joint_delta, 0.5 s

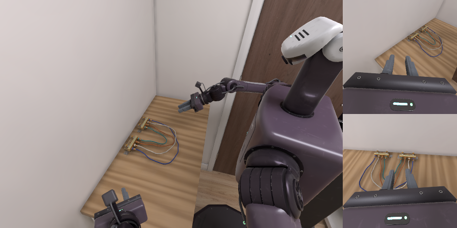R joints -17 70 12 138 -37 -24 -96, 483 -199 181, 76 39 -52, 46 -89 0, 28. L joints -37 50 65 130 -71 14 -113, 416 351 237, 71 -50 -50, -57 -82 0, 28. Torso joints 728. Base. Camera 174 495 730, 37 -70 -61, -87 -49 3

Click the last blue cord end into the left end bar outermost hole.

R322315909482259747399500 L500501499500501499500500 B500500500
